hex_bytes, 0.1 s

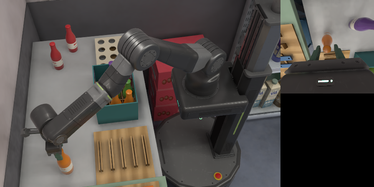R -307 1082 556, 0 100 0, -14 0 99, 46. Base. Camera 1238, 0 79 61, 100 0 0

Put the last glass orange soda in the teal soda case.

7FD7FF838800800800949800800800
